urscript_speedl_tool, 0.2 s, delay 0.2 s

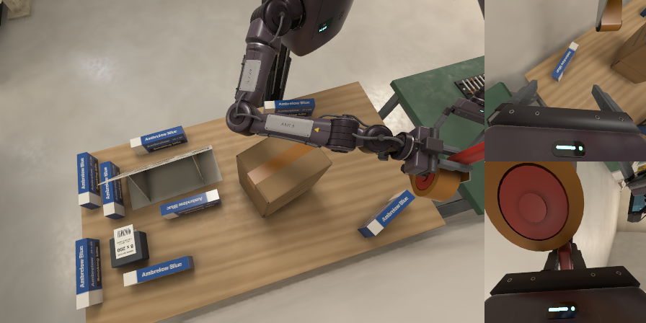R 509 539 217, 96 0 -29, 29 -7 95, 22. L 667 718 369, -28 79 -55, -89 -1 45, 110. Base. Camera 1069, -2 92 38, 100 3 0

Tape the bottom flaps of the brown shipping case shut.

speedl(in_tool([0.000, -0.001, -0.002, 0.00, 0.00, 0.00]), a=5) # right
rq_move(254) # right
speedl(in_tool([0.000, 0.000, 0.000, 0.00, 0.00, 0.00]), a=5) # left
rq_move(1) # left
set_base([-0.001, 0.001, -0.01])
